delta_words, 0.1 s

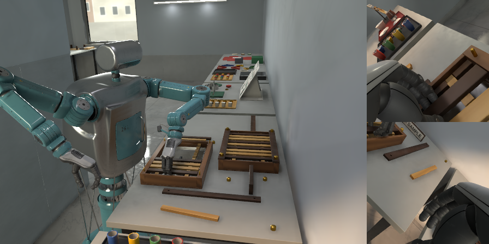R -352 547 959, 1 100 0, 99 -1 -13, 29, tips 15 25 124, 24 69 125, 6 69 125. L -84 630 1203, -1 100 3, 24 -3 97, 18, tips 14 -28 125, 23 -62 125, 6 -61 125. Base. Camera 686, -1 33 95, 100 4 0

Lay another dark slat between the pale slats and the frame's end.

R right 0 open 2t500499500i500501500m500501500 L right 0 open 2t500500500i500498500m500498500 B500500500
